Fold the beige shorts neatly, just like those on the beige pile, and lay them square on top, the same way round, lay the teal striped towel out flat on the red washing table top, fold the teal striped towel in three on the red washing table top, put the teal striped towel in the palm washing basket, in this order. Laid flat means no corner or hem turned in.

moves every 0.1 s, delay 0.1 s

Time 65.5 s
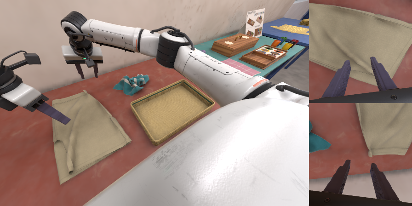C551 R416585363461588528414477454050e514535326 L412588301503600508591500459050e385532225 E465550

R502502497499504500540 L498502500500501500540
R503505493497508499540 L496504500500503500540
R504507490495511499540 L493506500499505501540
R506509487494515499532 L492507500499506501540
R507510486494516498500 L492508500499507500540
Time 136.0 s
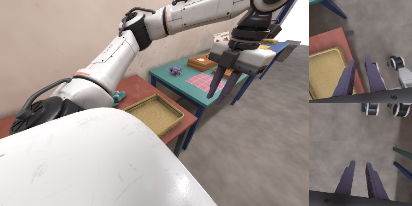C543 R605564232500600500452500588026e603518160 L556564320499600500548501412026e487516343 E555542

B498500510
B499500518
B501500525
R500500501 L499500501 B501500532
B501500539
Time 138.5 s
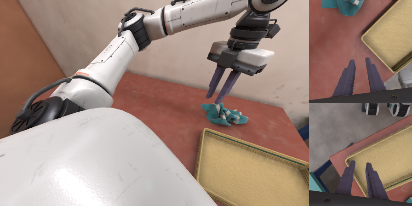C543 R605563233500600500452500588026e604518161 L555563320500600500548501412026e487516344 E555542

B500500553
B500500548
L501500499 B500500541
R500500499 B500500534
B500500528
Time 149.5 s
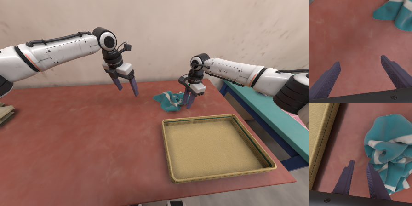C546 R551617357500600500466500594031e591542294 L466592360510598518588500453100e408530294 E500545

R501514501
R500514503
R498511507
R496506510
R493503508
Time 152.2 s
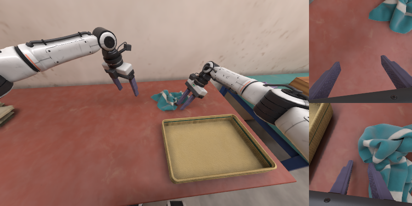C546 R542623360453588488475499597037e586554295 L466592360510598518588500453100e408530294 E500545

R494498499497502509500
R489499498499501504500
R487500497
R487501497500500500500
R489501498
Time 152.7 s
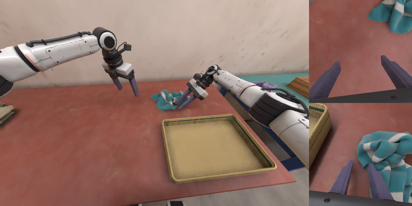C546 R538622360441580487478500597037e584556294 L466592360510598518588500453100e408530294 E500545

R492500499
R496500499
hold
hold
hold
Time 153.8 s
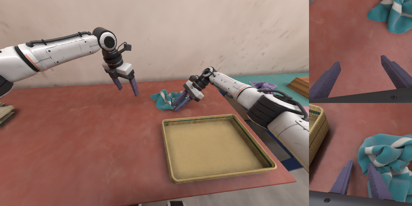C546 R534624359441580487478500597037e584558294 L466592360510598518588500453100e408530294 E500545

R500503500
hold
hold
hold
R500503499
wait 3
R499503501499500500483
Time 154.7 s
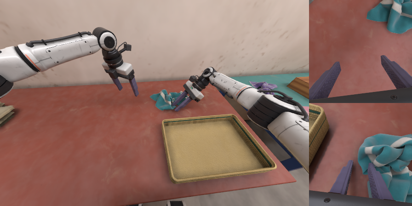C546 R534624359441579487478499597037e584558294 L466592360510598518588500453100e408531294 E500545

R499503505
R499503505500500499500
R499503502
hold
hold
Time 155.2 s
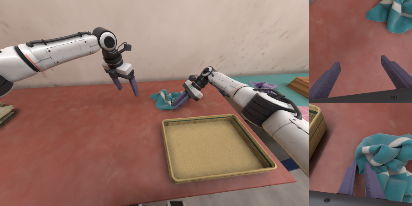C546 R533624360441579487478499597020e580557296 L466592360510598518588500453100e408530294 E500545

hold
R500503502499500500480
R499503505
R499503505500500499500
hold
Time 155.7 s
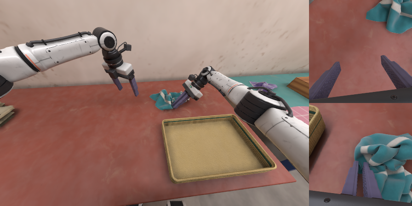C546 R533624362440579486478500597003e574557297 L466592360510598518588500453100e408530294 E500545

R501503501
hold
hold
hold
L504503504501499500460
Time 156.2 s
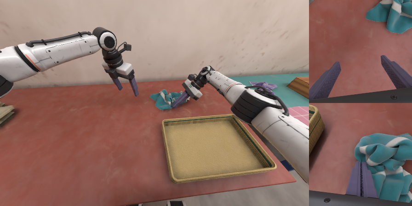C546 R533624362441579487478500597002e572556298 L466592360510598518588500453100e408530294 E500545

L509506509503497499460
L514509513505496498460
L518511517507495498500
L520512518508495498463
L519512518507495498500
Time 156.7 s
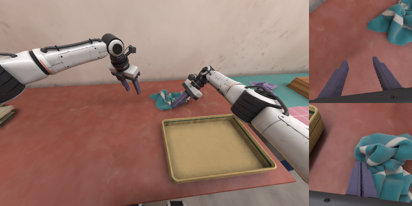C546 R533624362441579487478500597002e572556298 L473596367511596527591501459060e412533296 E500545

L519511519507495497500
L519511519508494497500
L519511518508494498500
L519511518508495498500
L519512518507495498500
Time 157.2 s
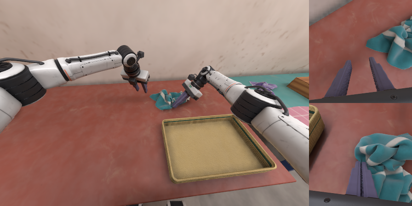C546 R533624362441579487478500597002e572556298 L484602377511591541595502469044e420537299 E500545

L519511518507495497500e518505504
L519511518508495497500
L518511518508494498500
L519511518507494498500
L518510517507495498500
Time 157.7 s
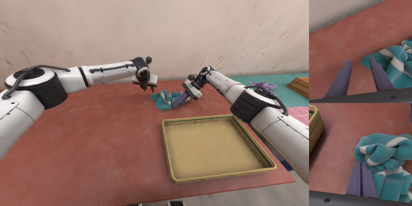C546 R533624362441579487478500597002e571556298 L495609386510584554598501480044e431542301 E500545

L514508514506496498500
L510506510505497498500
L505503506
L502501502
hold
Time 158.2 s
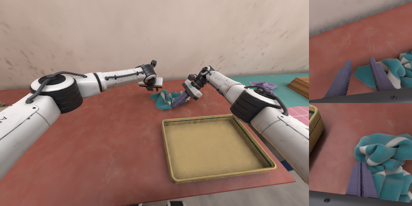C546 R533624362441579487478500597002e571556298 L500612392509579561599500486044e439546301 E500545

hold
L499504500500499500500
L500509500
L500513501500498501500
L500516501
L501517500500498500500
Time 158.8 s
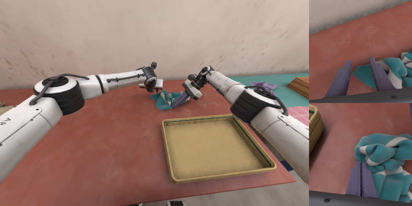C546 R533624362441579487478500597002e571556298 L500615392508579561599500488044e441548301 E500545

L500516500500497500500
L500513500
L500509500500499500500
L501506500
hold
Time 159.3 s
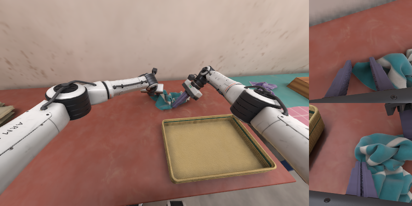C546 R533624362441579487478500597002e571556298 L500623392505579561600500491044e444552300 E500545

hold
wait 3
L500501500
L500502500
hold
L500502501
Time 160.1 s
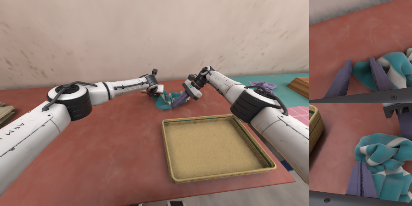C546 R533624362441579487478500597002e571556298 L501624392505579561600500491044e444552300 E500545

hold
hold
L500502500
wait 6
L502502500500500500490
L506502500500500500490
L508502500500500500490
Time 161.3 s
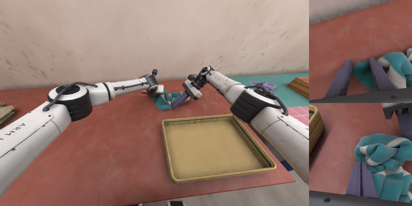C546 R533624362441579487478500597002e571556298 L501624392505579562600500491044e445553300 E500545

hold
L502502499500500501490
L500502500499500501490
hold
L499502500500500500500
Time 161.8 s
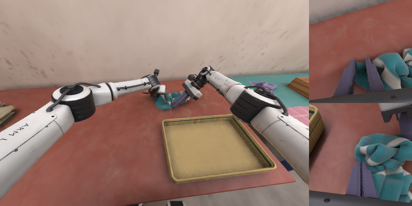C546 R533624362441579487478500597002e571556298 L503624392505579561600500491024e447553300 E500545

hold
hold
hold
L502502500500500500490
L507502500500500500490
L509503500499500500490
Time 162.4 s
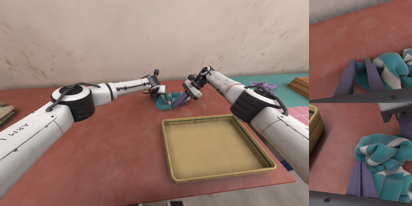C546 R533624362441579487478500597002e571556298 L503624392505578562600500491023e446553300 E500545

L505503500499500501491
L501502499500500501493
hold
L500503500
hold
hold
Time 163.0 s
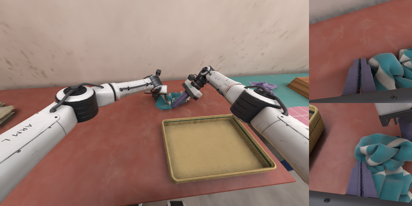C546 R533624362441579487478500597002e571556298 L505624392505578562600501491005e449553300 E500545

R502499502501501498500 L498499499499499500500
R502494500503502497500 L495494497499498500500
R502486499504503497500 L494485495500498500500
R502478499504503498500 L494478494500498499500
R501475500503503498500 L492477494
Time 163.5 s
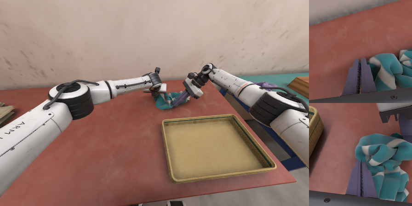C546 R534620362444583492481496598002e584556295 L503619390504579562600500494004e446551300 E500545

R501476500503503498500 L493477493499498500500
R502477501504503498500 L494477493499496500500
R503476502505503498500 L493477493500495500500
R503476503506504498500 L492477493500493500500e495484501
R502477503507505498500 L493477494500492500500
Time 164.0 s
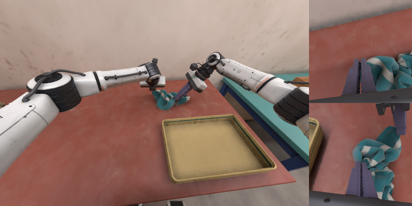C546 R535606363448585503487489598002e596550291 L499606386500579561600499501004e439544301 E500545

R503477502507505499500 L494477493500492500500
R503476503507504499500 L494477493500492500500
R503477503506504499500 L494477494499493501500
R503477503505504499500 L494477494499494501500
R503477502505503498500 L495477493500494500500
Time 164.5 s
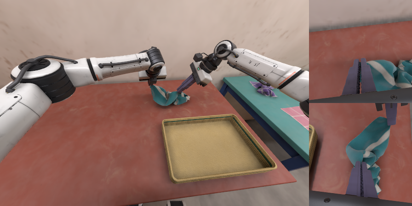C546 R536593364452586518495476597002e604544287 L496593382491579560599500515004e438536301 E500545

R503476502505503498500 L495476493500494500500
R503477502505503499500 L494476494500495500500e500484499
R503476503505503499500 L495477494500495500500
R503476503505503499500 L495477493500495500500
R503477502504503499500 L495477493500495500500
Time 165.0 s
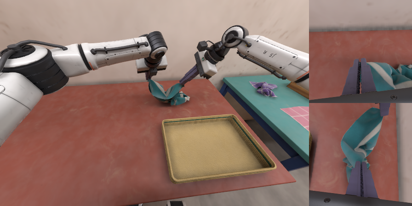C546 R538580366456585529500467594002e608538284 L493580379485579559597499525004e438529301 E500545

R504477502504503499500 L494477493500495500500
R503476502504503498500 L494477493500495500500
R503476502504503498500 L494476494500495501500
R503478502504503499500 L495477494499495501500
R503482502504502500500 L497482495499496500500
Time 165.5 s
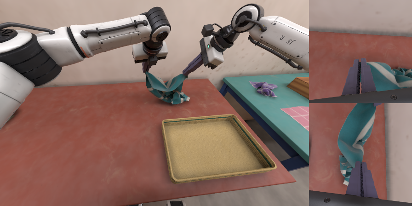C546 R540567367460583538504460591002e610533283 L490567375479579558594500534004e438523300 E500545

R502487501503501500500 L498487496500498500500e500490497
R501493501 L498494498
L499498500500499500500
hold
hold
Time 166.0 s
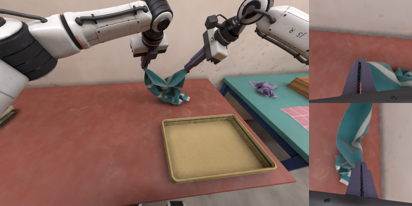C546 R541562367461582542505457590002e610530282 L489562373477579557593500537004e439519299 E500545

hold
L500500500
R500500500
R500499500 L500499500
R499494501501501499500 L498494499501500500500
R498488501502501499500 L496488498
R497482501503501500500 L493482497502499499500
R496477503503502500500e497488500 L491477496503499498500
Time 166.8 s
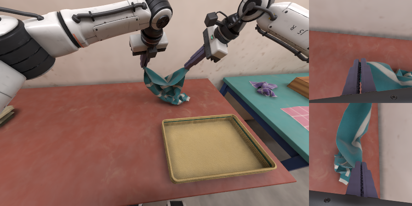C546 R540559367462582543506455589002e610529282 L488559373477579557593499537004e438518298 E500545

R494475503503502500500e495486501 L488475496503499499500
R493475502504502500500 L488475496502499499500
R494476502504502499500 L488476496502499499500
R493475502504502499500 L488476496502499499500
R492475502504501500500 L487476496502498499500
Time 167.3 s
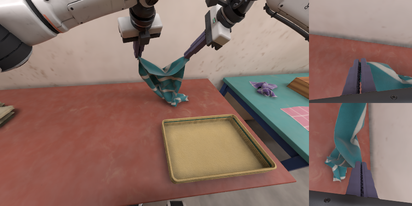C546 R537546369464579550509450586002e607523283 L482546371478576561592495539004e432512296 E500545

R492477501504501500500 L487476496502498499500
R492477500504502500500 L487476496502499499500
R491476500503502500500 L487477495502499499500e488489492
R491476500503502500500 L485477496503499499500e488488491
R491477500503502499500 L486477496503499499500
